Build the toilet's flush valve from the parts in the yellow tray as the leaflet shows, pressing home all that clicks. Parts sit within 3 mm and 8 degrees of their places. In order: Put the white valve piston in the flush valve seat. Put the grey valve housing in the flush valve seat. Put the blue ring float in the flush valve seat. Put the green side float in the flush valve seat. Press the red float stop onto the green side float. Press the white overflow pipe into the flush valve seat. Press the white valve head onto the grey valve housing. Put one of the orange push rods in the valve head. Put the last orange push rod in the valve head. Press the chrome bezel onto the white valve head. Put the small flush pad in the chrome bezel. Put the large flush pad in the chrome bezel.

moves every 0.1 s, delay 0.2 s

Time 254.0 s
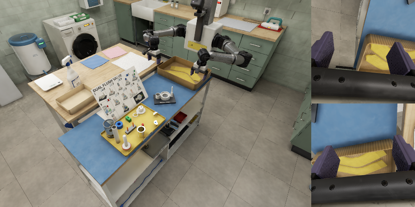C544 R498689578500600495428504569094e483664658 L583689521496600500420497560094e664658535

hold
R500499500 L500499500
R500496500e500496500 L500496500e500496500
R500492500e500492500 L500493500e500492500
R500489500e500489500 L500489500e500489500
R500487500e500486500 L500486500e500486500
R500483500e500483500 L500483500e500483500
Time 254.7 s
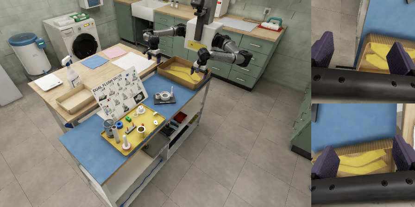C544 R498687579500600495428504569094e483663658 L583687521496600500420497560094e664656535

R500479500e500481500 L500480500e500481500
R500477500e500479499 L500477500e500479500
R500475500e500477499 L500475499e499477500
R500475500e500476500 L500475499e499477500
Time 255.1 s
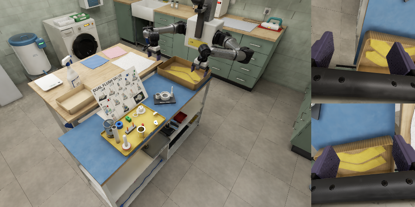C544 R498680579500600495428504569094e483655658 L583679521496600500420497560094e664649535

R500477500e500477500 L500477500e500478500
R500480500e500479500 L500479501e500478500
R500479500e500479500 L500479500e500478500
R500478500e500478500 L500478500e500478500
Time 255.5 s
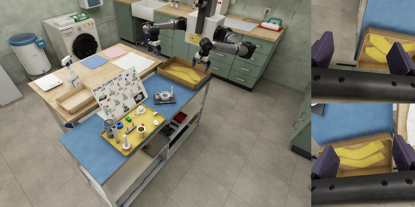C544 R498669579500600495428504569094e483645658 L583669521496600500420497560094e664639535

R500478500e500478500 L500478500e500478500
R500478500e500478500 L500478500e500479500
R500480500e500479500 L500480500e500479500
R500479500e500479500 L500480500e500479500
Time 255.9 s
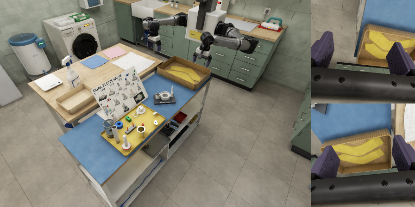C544 R498659579500600495428504569094e483636658 L583659521496600500420497560094e664629535

R500480500e500480500 L500479500e500479500
R500480500e500480500 L500480500e500480500
R500481500e500481500 L500481500e500481500
R500481500e500481500 L500481500e500481500
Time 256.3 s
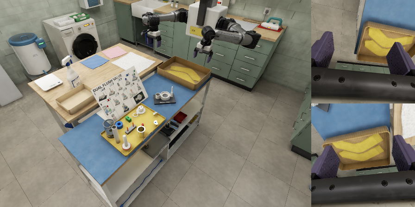C544 R498650579500600495428504569094e483626658 L583650521496600500420497560094e664620535

R500481500e500481500 L500480500e500481500
R500481500e500481500 L500480500e500481500
R500481500e500481500 L500481500e500481500
R500481500e500480500 L500481500e500481500
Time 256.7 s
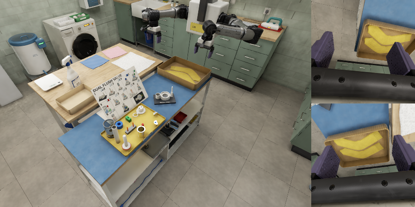C544 R498642579500600495428504569094e483618658 L583641521496600500420497560094e664612535

R500481500e500481500 L500481500e500481500
R500481500e500481500 L500481500e500481500
R500481500e500481500 L500482500e500481500
R500481500e500482500 L500482500e500481500
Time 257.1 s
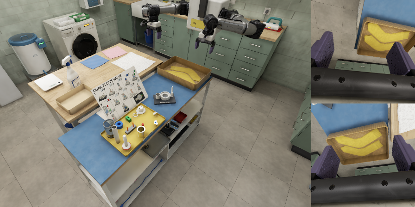C544 R498633579500600495428504569094e483609658 L583633521496600500420497560094e664603535

R500482500e500482500 L500482500e500482500
R500483500e500482500 L500482500e500482500
R500482500e500482500 L500482500e500482500
R500482500e500482500 L500482500e500482500
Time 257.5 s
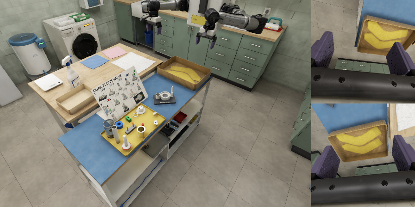C544 R498625579500600495428504569094e483601658 L583625521496600500420497560094e664595535

R500482500e500482500 L500482500e500482500
R500482500e500482500 L500482500e500482500
R500482500e500482500 L500482500e500482500
R500482500e500482500 L500482500e500482500
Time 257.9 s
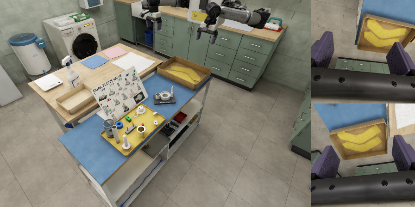C544 R498617579500600495428504569094e483593658 L583617521496600500420497560094e664587535

R500482500e500482500 L500482500e500482500
R500482500e500482500 L500482500e500482500
R500483500e500482500 L500483500e500483500
R500483500e500483500 L500484500e500483500
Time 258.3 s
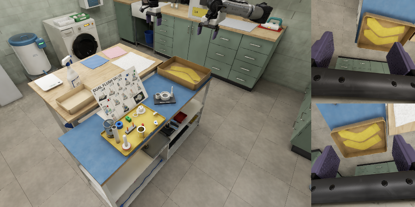C544 R498609579500600495428504569094e483585658 L583609521496600500420497560094e664579535

R500484500e500484500 L500485500e500484500
R500487500e500486500 L500487500e500485499
R500491500e499488501 L500490500e501487500
R500494500e500492501 L500494500e501491500
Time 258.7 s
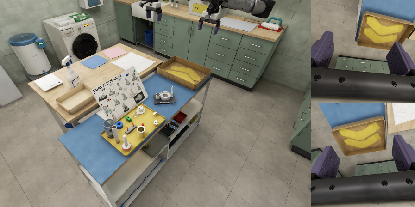C544 R498602579500600495428504569094e483578658 L583602521496600500420497560094e664572535

hold
L500498500
hold
hold
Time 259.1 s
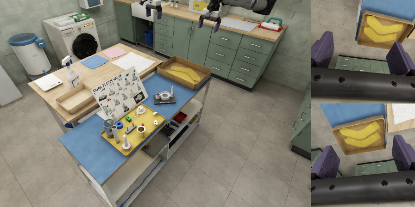C544 R498599579500600495428504569094e483574658 L583599521496600500420497560094e664568535

hold
hold
B503500500
L500500500 B509500500
B516500500
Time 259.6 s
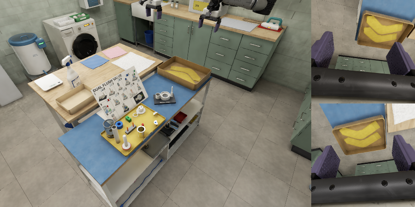C544 R498599578500600495428504569094e483574658 L583599521496600500420497560094e664568535

R499499499 B523500500
B529499500
B535499500
B541500499
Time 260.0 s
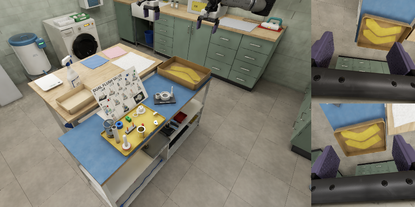C544 R493599572500600495428504569094e479574653 L578599515496600500420497560094e660568530

B546500499
B551499500
B555499500
B559500499
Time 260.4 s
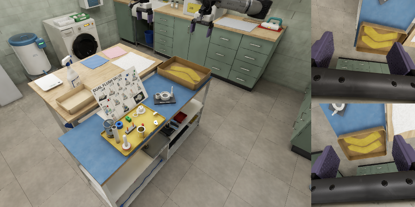C544 R481599558500600495428504569094e468574640 L566599501496600500420497560094e649568517

B563500499
B566499500
B569499500
B571500499
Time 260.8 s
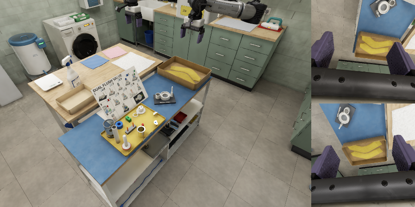C544 R464599538500600495428504569094e452574621 L549599480496600500420497560094e632568497

B571500499
B572499500
B572499500
B571500499
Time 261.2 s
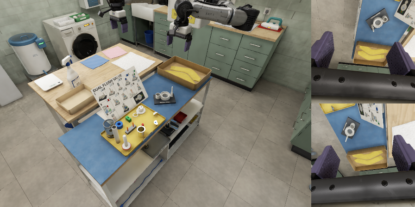C544 R444599514500600495428504569094e432574597 L529599456496600500420497561094e612568473

B570500499
B569499500
B566499500
B563500499
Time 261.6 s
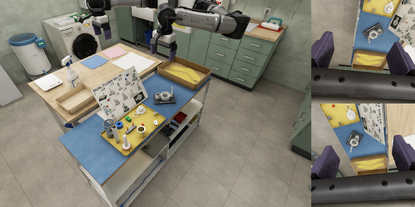C544 R424599490500600495428504569094e412574573 L509599432496600500421497561094e592568449

B560500499
B556500500
B551500500
B546500500
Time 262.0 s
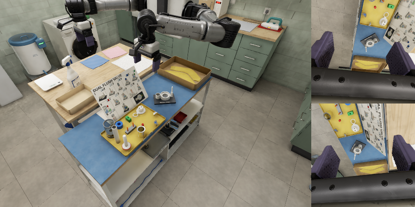C544 R406599469500600495428504569094e394574552 L491599411496600500421497561094e574568427

B540500499
B535500499
B529500500
B523500500
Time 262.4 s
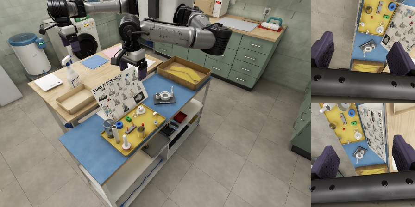C544 R393599454500600495428504570094e381574536 L478599396496600500421497561094e561568411

B517500500
B510500500
hold
hold
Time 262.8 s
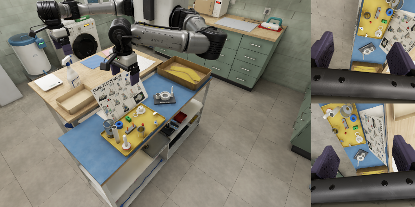C544 R387599447500600495428504569094e374574528 L472599389496600500421497561094e554568403

hold
hold
L500502500500500500497
L498511501498501502500
